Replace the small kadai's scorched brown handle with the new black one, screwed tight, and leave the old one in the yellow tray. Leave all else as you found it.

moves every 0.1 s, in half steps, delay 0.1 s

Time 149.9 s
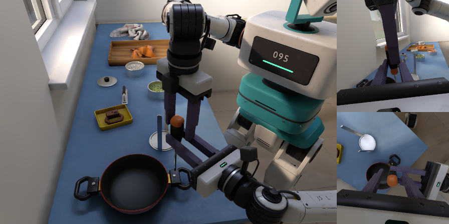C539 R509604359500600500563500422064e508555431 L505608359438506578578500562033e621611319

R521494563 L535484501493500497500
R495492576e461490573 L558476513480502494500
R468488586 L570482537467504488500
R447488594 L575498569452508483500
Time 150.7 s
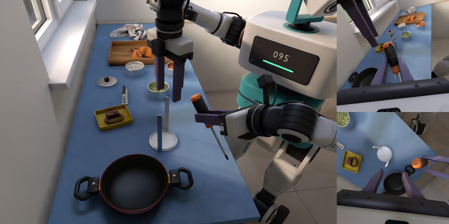C539 R500599393500600499563499422064e494551463 L527610381449556565584516552033e632588311

R478494535 L531560596439518471500
R491498514 L528564588439518469500
R497500505 L524570579441518469500e366416598
L520576569445520468500e369438620
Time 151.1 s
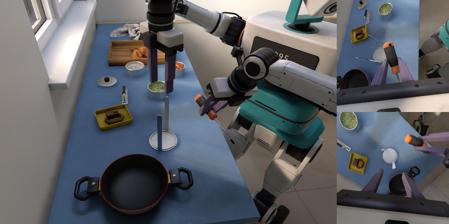C539 R496597399501600500563500422064e493552471 L533624401472589536593516533033e609566321

L512586561451520469500
L500596553458518472500
L490602545471514479500
L482604534486508491500
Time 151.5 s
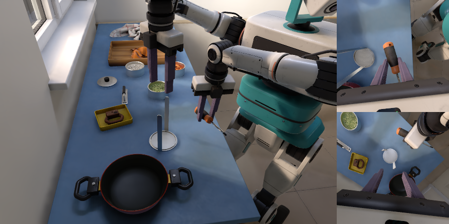C539 R496598399500600501563500422064e493552471 L535643414497600504599502516033e582560348

L482592522493504497500
L488574513
L495550507e493538504
L499530504e498534492
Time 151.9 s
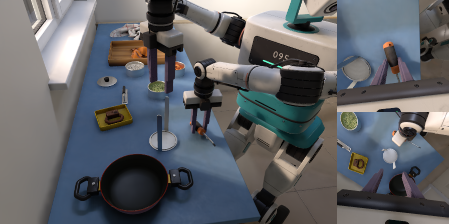C539 R496598399500600500563500422064e493552471 L532661418501600498599500514033e573570361

L500518500e499524494
Le500510498
L500512502500500500513
hold
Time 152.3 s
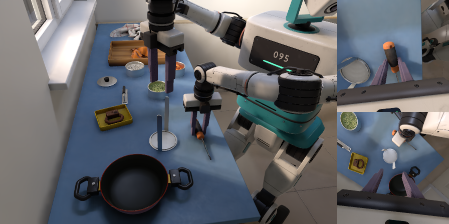C539 R496597399500600500563500422064e493552471 L532663418500600499599500513033e573574360

hold
hold
hold
hold
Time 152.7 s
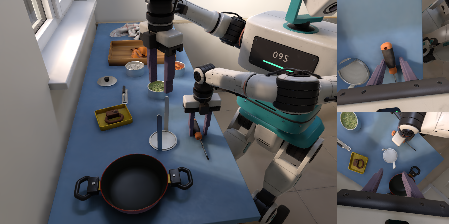C539 R496598399501600500563500422064e493552471 L532665418500600499599500513046e573575360

hold
hold
L500500498500500500514
hold
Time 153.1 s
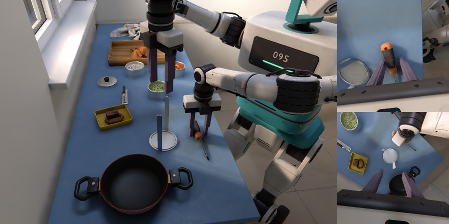C539 R496597399500600500563500422064e493552471 L532665418500600499599500513046e573575360

L500500500
hold
hold
hold
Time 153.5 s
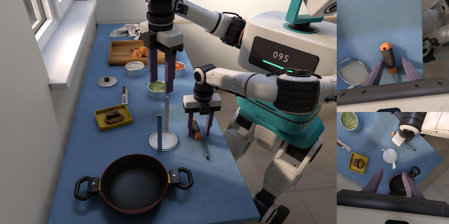C539 R496597399500600500563500422064e493552471 L532665418500600499599500513060e573575360

L500496500
L500488500
L502474500
L506454501
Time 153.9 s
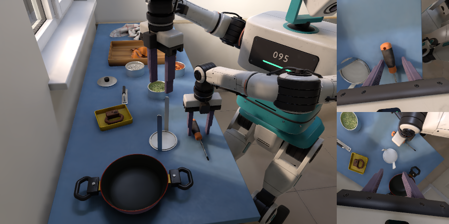C539 R496597399500600500563500422064e493552471 L532663418500600499599500513060e573575360

L513432502
L521414502
L525408503
L525410505
